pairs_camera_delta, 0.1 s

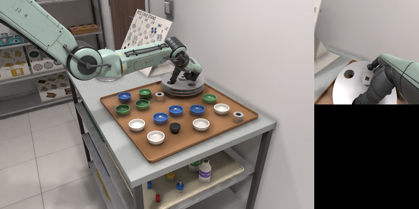R 117 -114 1167, -18 59 78, 87 -28 42, 59, tips 19 3 150, 20 111 151, 8 52 78, -13 49 70. Base. Camera 562, -3 -86 -51

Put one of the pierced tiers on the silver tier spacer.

position x=-1 y=-2 z=+0 grip=-15 thumb thumb_x=+2 thumb_y=+30 thumb_z=-2 index index_x=+2 index_y=-29 index_z=+0 middle middle_x=+0 middle_y=+1 middle_z=-2 ring ring_x=+0 ring_y=+1 ring_z=-2 | base forward=+0 left=+0 turn_left=+0.0
